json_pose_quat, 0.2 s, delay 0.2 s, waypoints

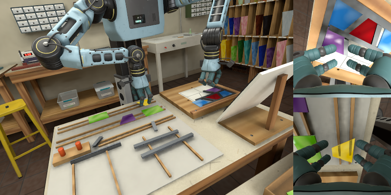R 263 -188 872, 0 0 -100, -96 28 0, 53, tips 19 -35 117, 19 35 118, -19 35 118, -19 -34 117. L 441 79 897, 1 0 -100, 18 -98 1, 20, tips 19 18 109, 19 -18 109, -19 -18 109, -19 18 109. Base. Camera 818 -554 1211, -74 52 -43, 62 77 -13
{"right": {"position": [0.263, -0.188, 0.872], "rotation": [0.001, 0.601, -0.799, 0.000], "gripper": 0.053, "thumb": [0.019, -0.035, 0.117], "index": [0.019, 0.035, 0.118], "middle": [-0.019, 0.035, 0.118], "ring": [-0.019, -0.034, 0.117]}, "left": {"position": [0.441, 0.079, 0.897], "rotation": [0.003, 0.996, 0.092, 0.003], "gripper": 0.020, "thumb": [0.019, 0.018, 0.109], "index": [0.019, -0.018, 0.109], "middle": [-0.019, -0.018, 0.109], "ring": [-0.019, 0.018, 0.109]}, "base": [0.000, 0.000, 0.000]}

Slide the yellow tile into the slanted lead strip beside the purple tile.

{"right": {"position": [0.262, -0.187, 0.854], "rotation": [0.000, 0.600, -0.800, 0.000], "ring": [-0.019, -0.035, 0.117]}, "left": {"position": [0.446, 0.098, 0.925], "rotation": [0.005, 0.996, 0.088, 0.001]}}
